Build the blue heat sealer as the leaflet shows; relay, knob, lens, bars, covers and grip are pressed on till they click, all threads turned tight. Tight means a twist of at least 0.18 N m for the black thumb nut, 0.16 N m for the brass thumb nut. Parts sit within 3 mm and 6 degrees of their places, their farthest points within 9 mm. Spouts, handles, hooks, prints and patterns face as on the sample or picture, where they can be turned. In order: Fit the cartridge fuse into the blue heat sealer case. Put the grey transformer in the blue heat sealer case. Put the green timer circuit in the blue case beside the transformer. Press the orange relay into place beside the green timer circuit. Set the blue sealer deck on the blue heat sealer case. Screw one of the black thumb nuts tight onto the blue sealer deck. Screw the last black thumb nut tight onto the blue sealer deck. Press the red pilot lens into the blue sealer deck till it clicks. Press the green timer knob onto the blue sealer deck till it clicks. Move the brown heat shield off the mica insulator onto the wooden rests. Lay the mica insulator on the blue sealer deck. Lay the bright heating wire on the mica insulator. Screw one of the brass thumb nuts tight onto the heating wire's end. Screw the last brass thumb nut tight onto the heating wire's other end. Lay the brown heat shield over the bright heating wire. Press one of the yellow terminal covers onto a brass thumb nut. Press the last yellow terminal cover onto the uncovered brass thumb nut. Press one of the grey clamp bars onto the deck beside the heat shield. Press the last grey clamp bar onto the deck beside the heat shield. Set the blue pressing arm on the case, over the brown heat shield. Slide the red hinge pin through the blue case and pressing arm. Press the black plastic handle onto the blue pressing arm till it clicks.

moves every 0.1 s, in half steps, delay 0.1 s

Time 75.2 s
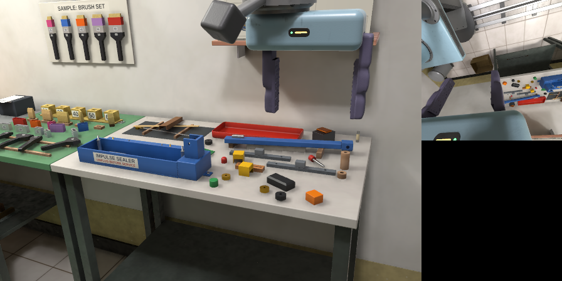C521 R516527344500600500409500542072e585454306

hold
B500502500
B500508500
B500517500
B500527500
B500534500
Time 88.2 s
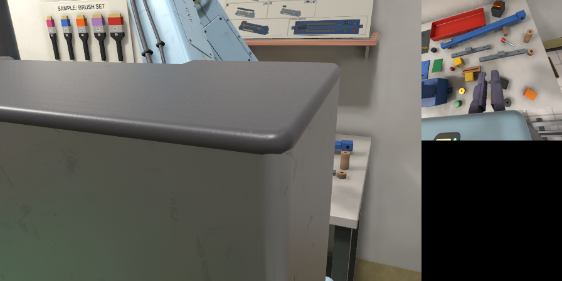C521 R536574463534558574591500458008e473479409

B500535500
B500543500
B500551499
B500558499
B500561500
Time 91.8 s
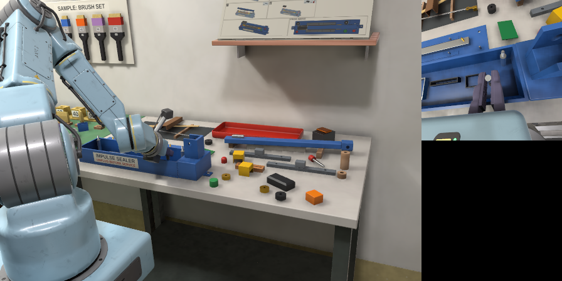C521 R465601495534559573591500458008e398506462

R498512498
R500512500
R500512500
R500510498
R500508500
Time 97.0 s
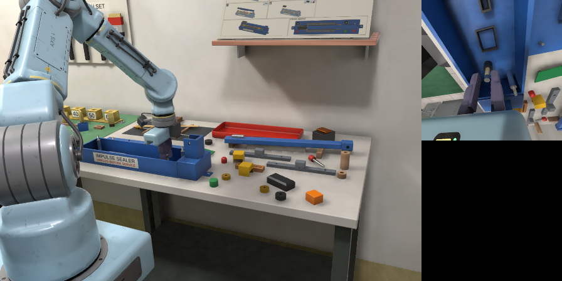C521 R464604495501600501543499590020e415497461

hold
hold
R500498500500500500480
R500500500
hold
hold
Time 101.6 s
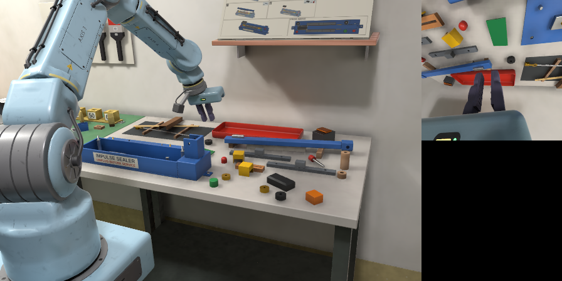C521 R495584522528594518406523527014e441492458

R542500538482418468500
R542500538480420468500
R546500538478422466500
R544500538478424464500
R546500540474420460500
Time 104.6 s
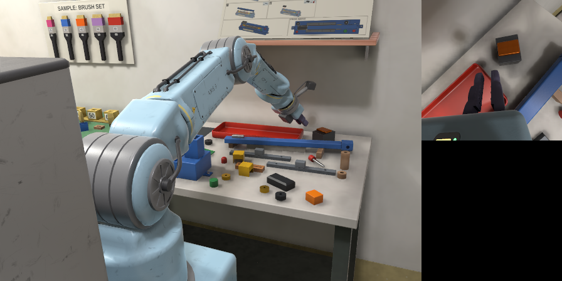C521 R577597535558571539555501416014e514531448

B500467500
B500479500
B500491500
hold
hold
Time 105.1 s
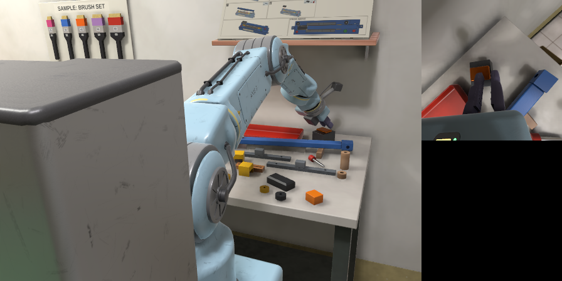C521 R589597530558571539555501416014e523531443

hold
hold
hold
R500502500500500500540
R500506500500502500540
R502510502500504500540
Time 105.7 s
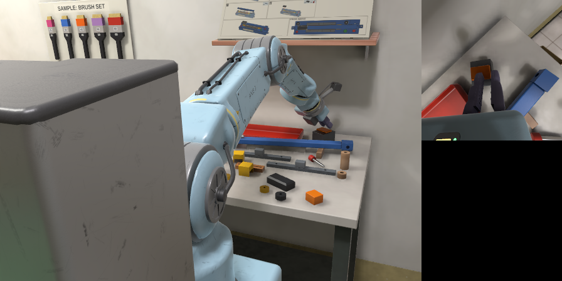C521 R588597530559571539554501416018e523531444

R502512502500504500534
R504514500500504500500
R504514500500504500500
R504516502500504500500
R506522504
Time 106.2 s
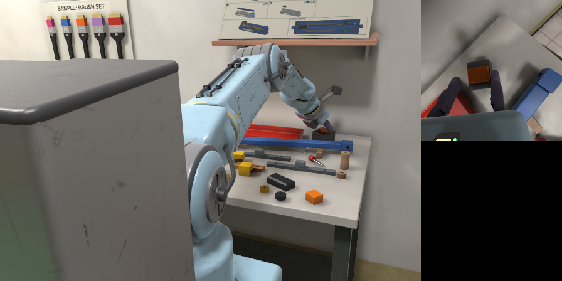C521 R589601530560571536551501414057e523537445

R508526506
R508528506500502500500
R506522508
R502512506
R502504502
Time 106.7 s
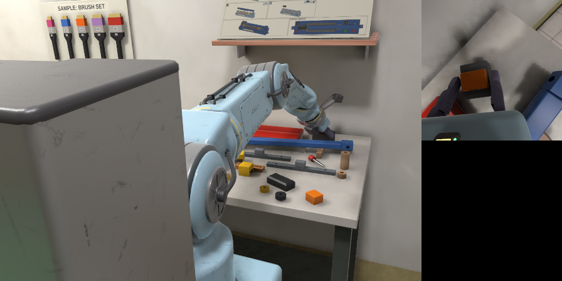C521 R591607532561571535550501413057e525546445

hold
hold
hold
R500500500500500500480
hold
hold
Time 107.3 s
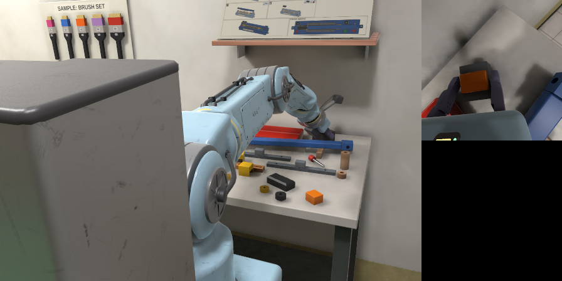C521 R591607532561571535550501413052e525546445

hold
hold
hold
hold
hold
R500492502
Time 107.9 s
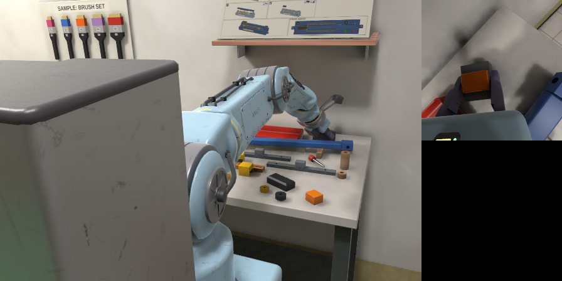C521 R591607532561571535550501413046e525546445

R500482500
R498462494
R492444484502504500500
R484438462502510502500
R478440442500514504500
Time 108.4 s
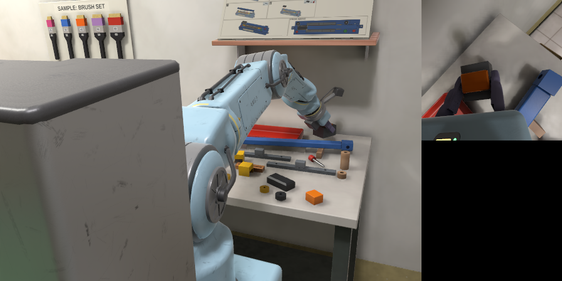C521 R590598528561572533547501412046e522532444

R471448418500522504500
R465460400500534504500
R461476388498542504500
R463488388498544504500
R463498388500546504500
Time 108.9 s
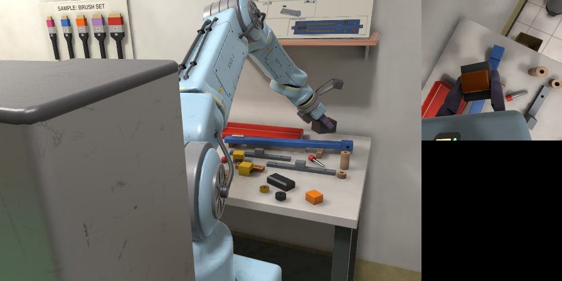C521 R579590498565575510513501401046e506508440

R461498390500546500500
R459498384498548498500e436472494
R457498380498548496500
R461506386500544494500
R463522394500538494500
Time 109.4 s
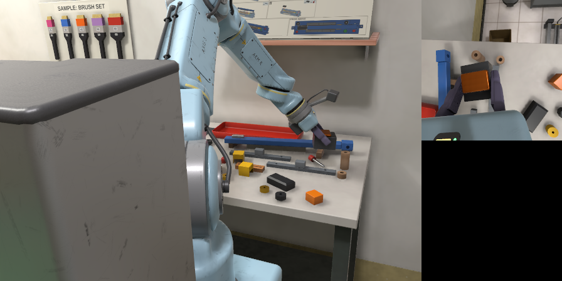C521 R569591470565574484475501403046e490500438

R467546410498530494500
R471564422498524496500
R482562448500514496500
R492542474500506498500
R494520490
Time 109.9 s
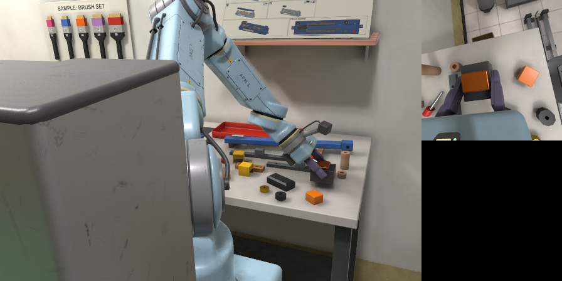C521 R563606453563572471458500409046e484507442

R498506496
hold
R500496500502502498500
hold
hold
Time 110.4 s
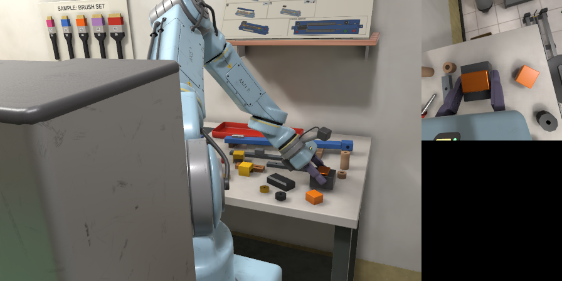C521 R563606453563572471457501410046e484508443

R498500502
R498506502
R498508500
R500508500
R498496500
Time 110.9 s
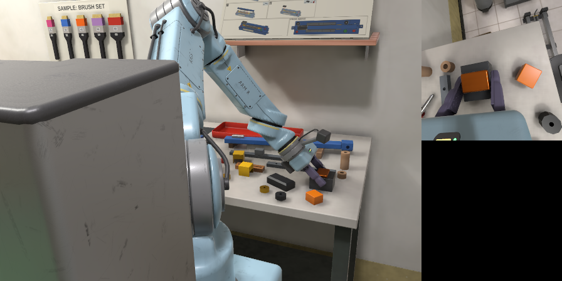C521 R563608453563572471457501410046e484509444

hold
hold
hold
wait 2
R500496500502500498510
R500500500500500500506
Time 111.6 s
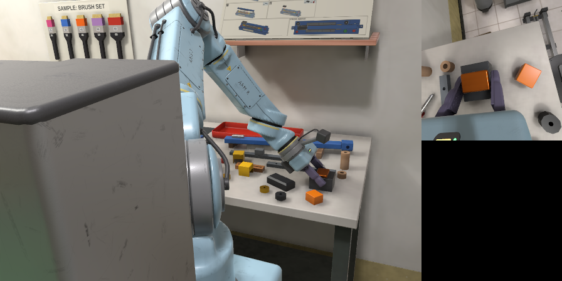C521 R563607453564572471457501410047e484509443

hold
hold
hold
hold
R498494500500500500505
R494484500
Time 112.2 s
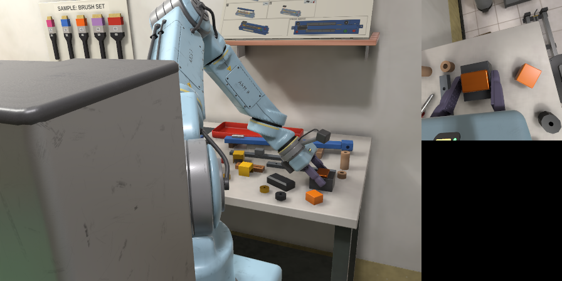C521 R562607453563572471457501410057e484509443

R486466502
R480450506
R478446508504500506500
R484456506506498514500
R496478500512500528500
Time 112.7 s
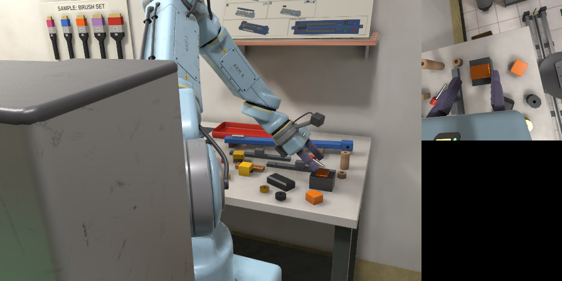C521 R558596454560575473458501409057e484496436

R504496498518500542500
R510504496522500550500e616448445
R510508496524500554500e614462445
R508510498524500554500e614476443
R510506496524500554500e612486443
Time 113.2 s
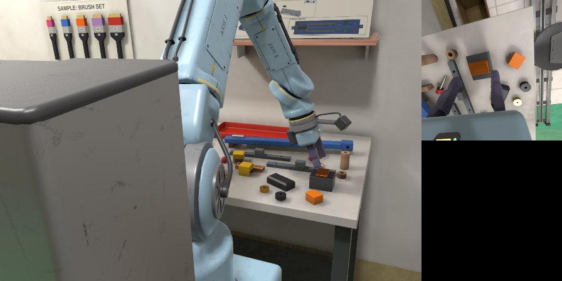C521 R560596453517598493458500409057e512484422

R508502498518500540500
R504502500512502526500
R502502500508502514500
hold
hold
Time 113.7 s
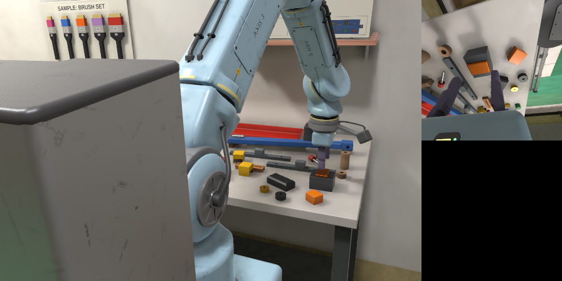C521 R561596453500600501457501410057e526483414

hold
R500518500498500500500
R500536500
R500546502
R500544500
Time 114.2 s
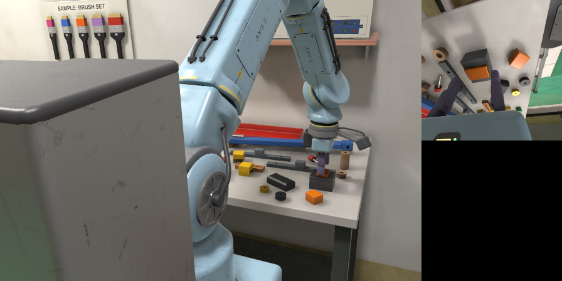C521 R561604453500600500457500410057e528487417

R500534502500500498500
R502522504
R502510502
hold
R500500500
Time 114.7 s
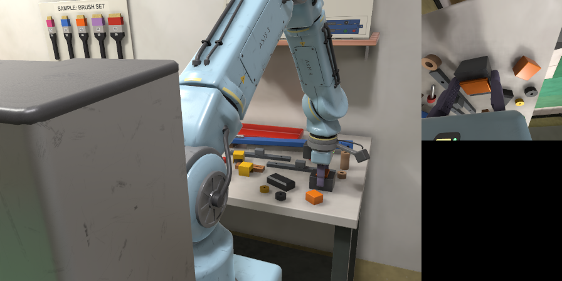C521 R561608454501600500457500410057e529491419

hold
R500500500500500500480
hold
hold
hold
hold
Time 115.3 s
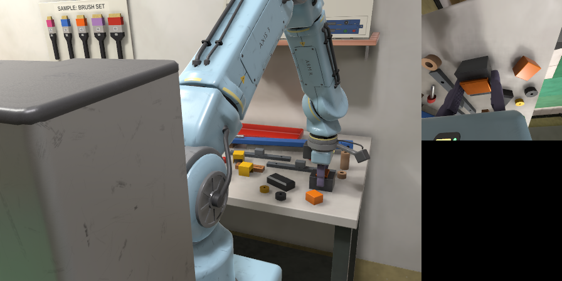C521 R561608454501600500457500410046e529491419

hold
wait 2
R500490500
R498480500
R490464502
R478454502
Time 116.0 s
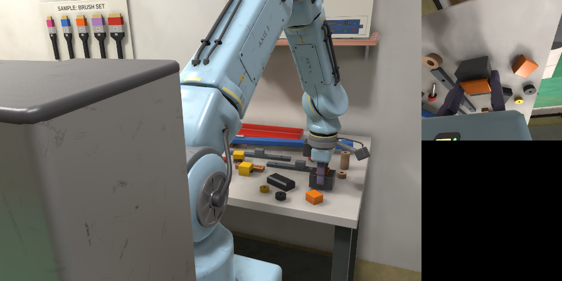C521 R560605454500600500457500410046e527488418

R448448500
R418450501
R398464501e428460492
R392478501e426468496
R386488499e428476498
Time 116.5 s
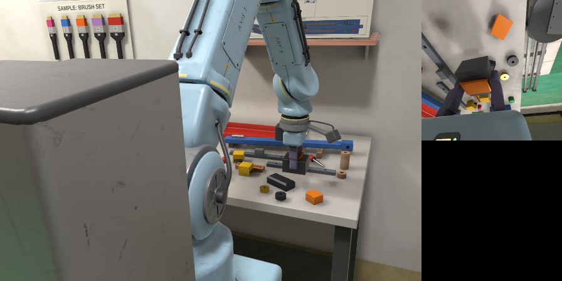C521 R539595454501600500457500410046e511478416

R380492499e426480500
R376496499e426484500
R378496501e426486498
R384496499e426490496
R386496499e428494496
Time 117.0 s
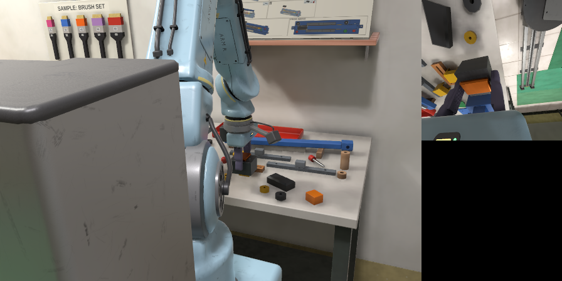C521 R503595454500600500457500410046e491474416

R384498499e426496494
R384500501e426500494
R388510499e428508500
R404516499e436514504
R428516498e452514504
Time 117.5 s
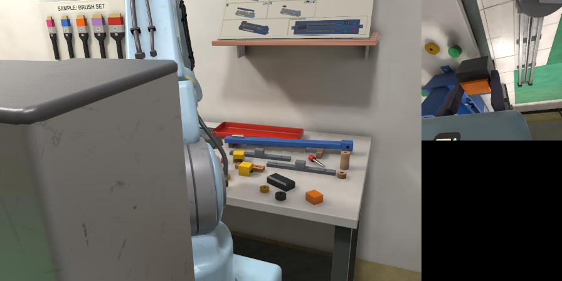C521 R476598454500600500457500410046e472475416

R450512500e468512504
R476504500e484506502
Re494502500
hold
hold
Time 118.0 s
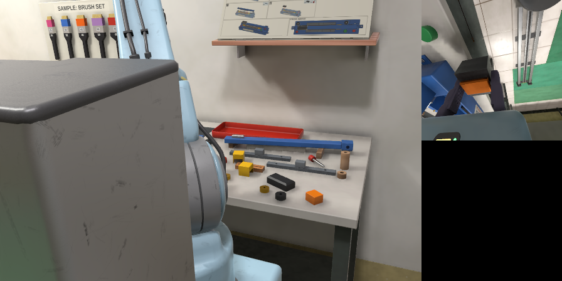C521 R469600454500600500457500410046e467477417

R502496500502500500500
B500506500
B500516500
B500527500
B500538500
B500547500
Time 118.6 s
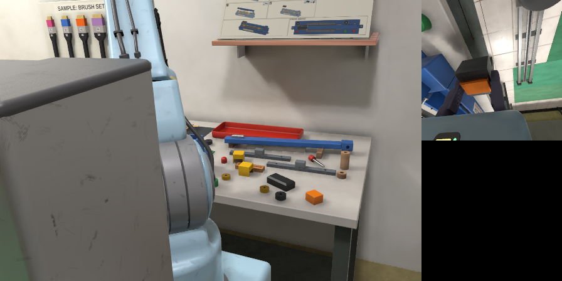C521 R462600457500600500457500410046e458476422

B500554500
B500559500
B500562500
B500564501
B500563501
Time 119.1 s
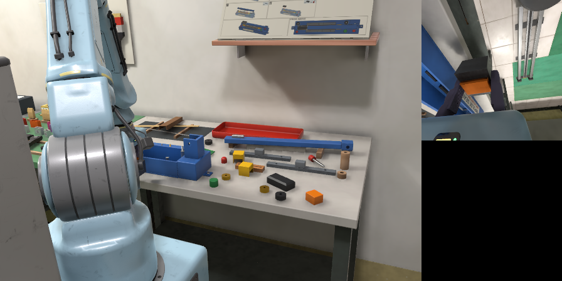C521 R434600471500600500457500410046e429476435

B500559500
B499554500
B499546500
B501538500
B501528500
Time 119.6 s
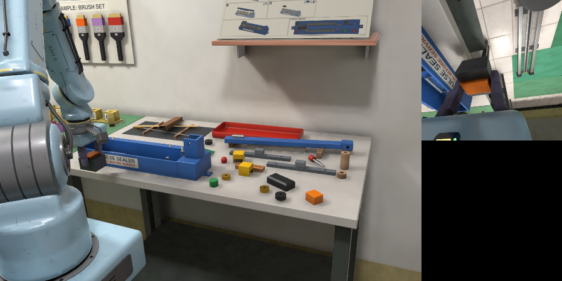C521 R406600483500600500458500409046e403476447

B499518500
hold
hold
hold
hold
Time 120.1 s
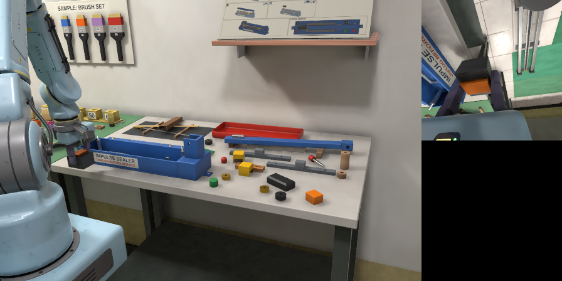C521 R401600486500600500457500410046e399476449

hold
hold
R500476500
R500454502
R506434514
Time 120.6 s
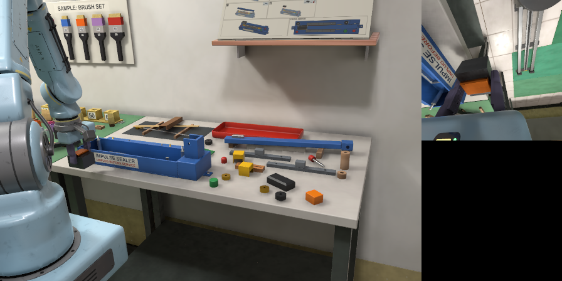C521 R401595486500600500457500410046e399474446

R516428532
R530446564
R543472588
R545502596
R543518590
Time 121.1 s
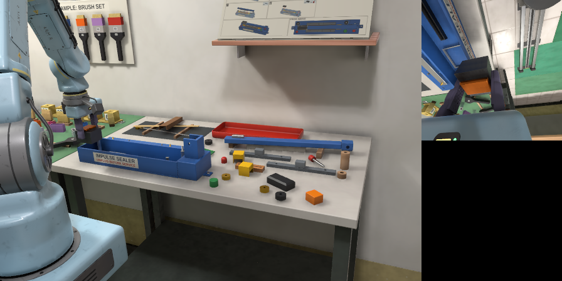C521 R409586504500600500457500410046e404475448

R528548562e510556560
R516572534e502556556
R506568512e500544542
R502546502e500530526
R498522498e500514512
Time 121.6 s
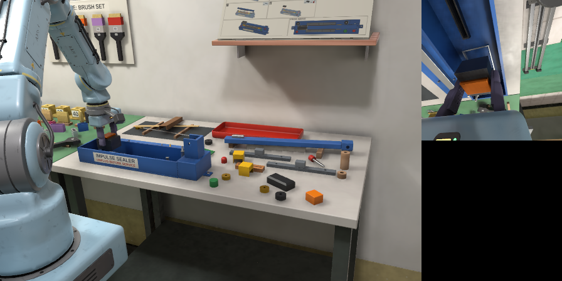C521 R414601513500600500457500409046e406488461

R498504498e500504502
Re498500498
hold
hold
R502500500
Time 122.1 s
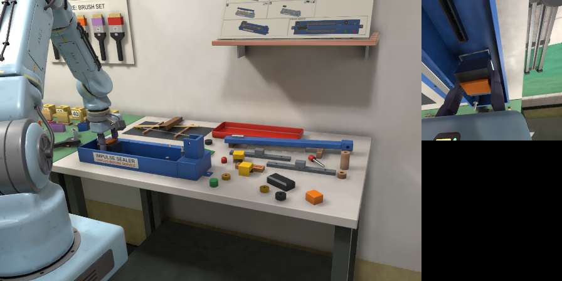C521 R414602513500600500457500410046e406489462

R502504502502500498500
R502508504
R502506502
R502506500
R500506500502500498500
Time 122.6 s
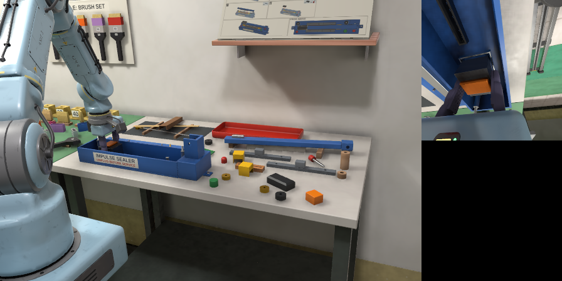C521 R414605513501600500457501410046e406490463

R500508500
R500506500
R500506500
hold
hold
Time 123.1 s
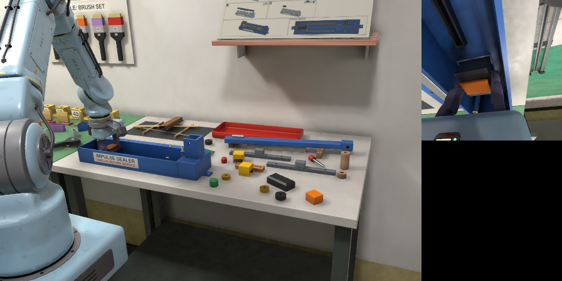C521 R414607513501600501457501410046e406492464

R500496500
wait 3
R500500500500500500510
R500500500500500500506
hold
hold
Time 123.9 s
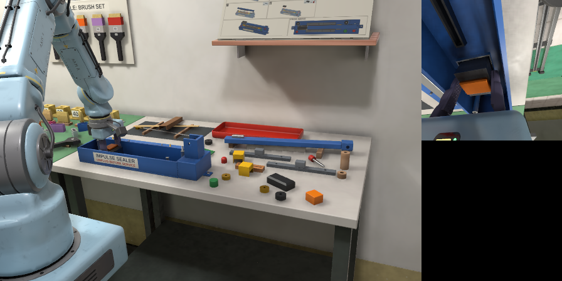C521 R414607513501600501457501410052e406492464

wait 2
R500496498
R500488496
R500468496
R502450498
R510442502500508498500
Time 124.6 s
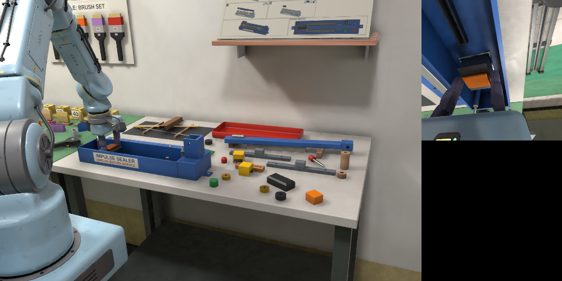C521 R414601513501600501457501410052e406487461

R526448506498522496500
R552464512496544492500
R574482516496564488500
R576496517498578484500
R572500516500584482500e472536526
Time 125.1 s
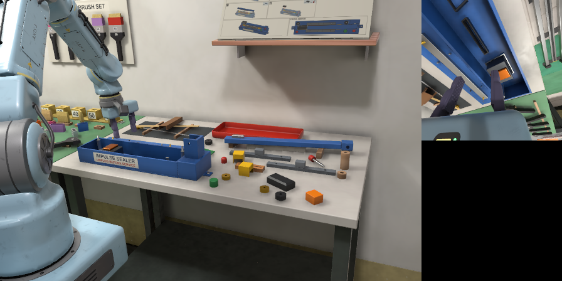C521 R429592516509599496421505439052e404488461

R566500516502584480500e468542526
R564500516504586480500e470546528
R560500514506582478500
R558500512508578478500
R556500512510578476500
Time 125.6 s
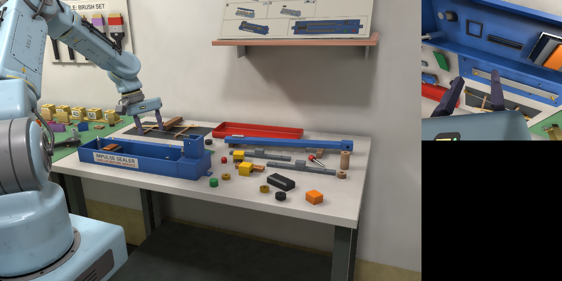C521 R446592519522597488404523513052e397500468

R560500514512580474500
R564500516516582472500
R564500514518580472500
R564500514520580470500e498572530
R564500514520580470500e504576530
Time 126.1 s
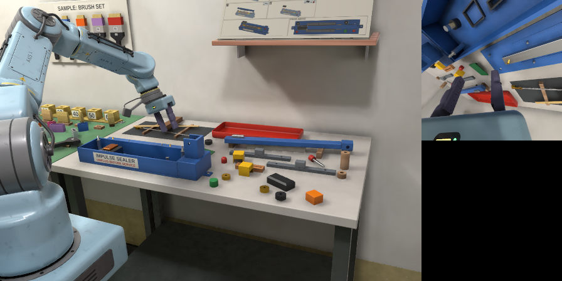C521 R465592523535591479457536583052e396517476

R564502514522576468500
R568506516526576466500
R572522518526572468500
R576536517526566470500
R564540512520548476500
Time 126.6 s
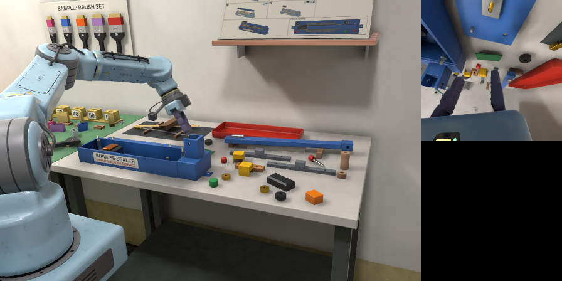C521 R483596527544585472523519595052e405538483

R540530508514530484500
R522516504508514492500
R508506502502504498500
hold
hold
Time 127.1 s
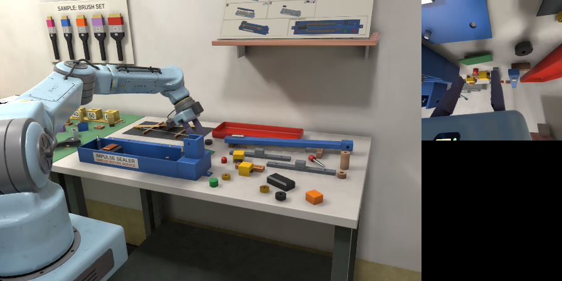C521 R489600528547583471538511592052e410544485

R502506500500500500520
R504514500
R508522498500502500500
R510526496
R510532496
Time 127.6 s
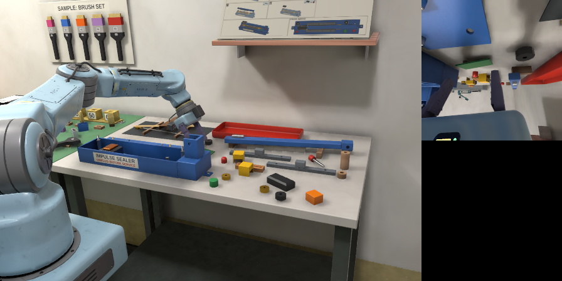C521 R490605528546583470539511592072e411547485

R510538494
R508532494
R506518496
R502508498
hold
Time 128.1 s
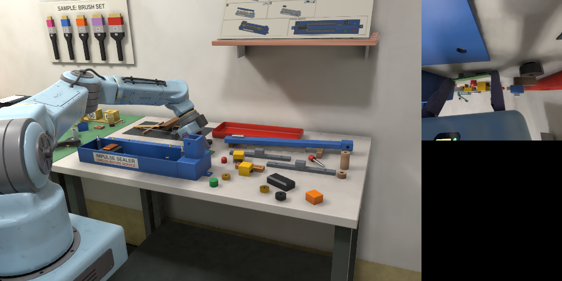C521 R492610527547583471538511592072e412551485

hold
R502504498500502500486
R502500498
R502500500500500500500
R500500500
hold
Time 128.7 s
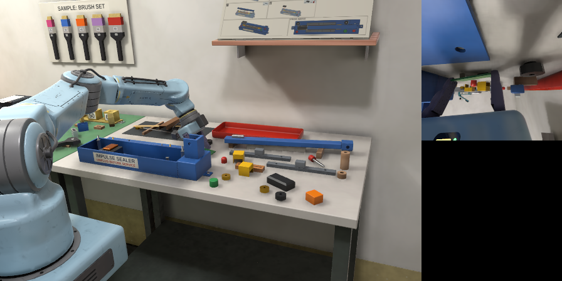C521 R492610527547583471539510592066e412550485

hold
hold
hold
R500492500e500502502
R498478500e494496500
R492456498496498502500e492474498
